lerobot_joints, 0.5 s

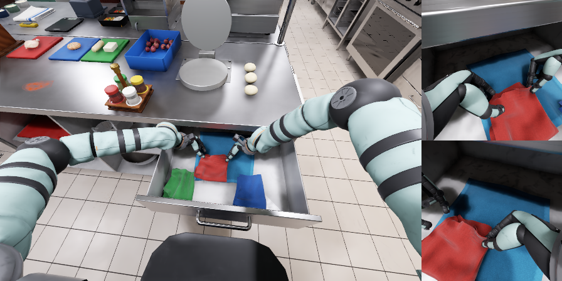R joints 101 21 -142 78 51 9 144, 496 -22 706, -43 57 -70, 85 -1 -53, 0, tips 13 32 106, 14 43 106, 5 38 53. L joints 59 49 -74 93 74 -40 87, 498 81 737, -30 -60 -74, -93 1 37, 15, tips 13 -20 104, 13 -59 106, 6 -37 63. Torso joints 214. Base. Head 6 46. Camera 156 9 1325, 57 7 -82, 10 -100 -2
{"right_j1.pos": 100.5, "right_j2.pos": 21.2, "right_j3.pos": -142.5, "right_j4.pos": 77.6, "right_j5.pos": 51.4, "right_j6.pos": 9.0, "right_j7.pos": 143.8, "right_grip.pos": 0, "right_thumb_x.pos": 12.6, "right_thumb_y.pos": 31.9, "right_thumb_z.pos": 105.6, "right_index_x.pos": 13.9, "right_index_y.pos": 43.5, "right_index_z.pos": 105.6, "right_middle_x.pos": 5.4, "right_middle_y.pos": 37.7, "right_middle_z.pos": 53.0, "left_j1.pos": 58.7, "left_j2.pos": 49.3, "left_j3.pos": -74.4, "left_j4.pos": 92.7, "left_j5.pos": 74.1, "left_j6.pos": -40.0, "left_j7.pos": 87.5, "left_grip.pos": 19, "left_thumb_x.pos": 12.7, "left_thumb_y.pos": -20.0, "left_thumb_z.pos": 104.5, "left_index_x.pos": 12.5, "left_index_y.pos": -59.2, "left_index_z.pos": 105.7, "left_middle_x.pos": 5.6, "left_middle_y.pos": -36.6, "left_middle_z.pos": 62.6, "t1.pos": 214.1, "forward.pos": 0.0, "left.pos": 0.0, "turn_left.pos": 0.0, "pan.pos": 5.6, "tilt.pos": 45.8}

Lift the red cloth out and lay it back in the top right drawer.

{"right_j1.pos": 97.5, "right_j2.pos": 29.7, "right_j3.pos": -131.0, "right_j4.pos": 85.5, "right_j5.pos": 51.1, "right_j6.pos": -4.5, "right_j7.pos": 140.0, "right_grip.pos": 0, "right_thumb_x.pos": 13.6, "right_thumb_y.pos": 46.5, "right_thumb_z.pos": 100.9, "right_index_x.pos": 16.0, "right_index_y.pos": 31.0, "right_index_z.pos": 101.0, "right_middle_x.pos": 5.4, "right_middle_y.pos": 37.7, "right_middle_z.pos": 52.8, "left_j1.pos": 58.7, "left_j2.pos": 49.3, "left_j3.pos": -74.4, "left_j4.pos": 92.7, "left_j5.pos": 74.0, "left_j6.pos": -40.0, "left_j7.pos": 87.5, "left_grip.pos": 18, "left_thumb_x.pos": 12.6, "left_thumb_y.pos": -20.5, "left_thumb_z.pos": 104.5, "left_index_x.pos": 12.4, "left_index_y.pos": -59.3, "left_index_z.pos": 105.7, "left_middle_x.pos": 5.6, "left_middle_y.pos": -36.6, "left_middle_z.pos": 62.8, "t1.pos": 214.1, "forward.pos": 0.2, "left.pos": 0.0, "turn_left.pos": 0.0, "pan.pos": 5.7, "tilt.pos": 45.8}
